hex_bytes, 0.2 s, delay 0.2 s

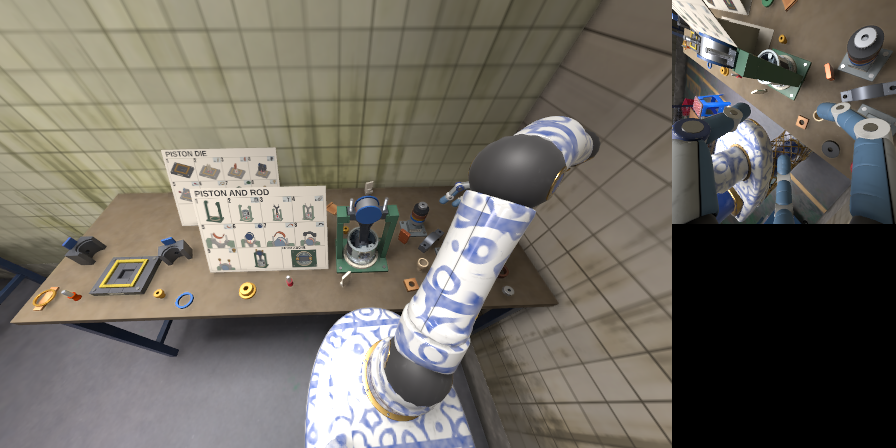R 332 456 424, -62 79 5, 78 62 -11, 84, tips 0 -50 147, 43 25 147, -43 25 147. Base. Camera 752, 0 77 63, 100 0 0

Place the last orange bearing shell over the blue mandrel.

815A427CA7B385B85B67C800800800800800800800800800800800800
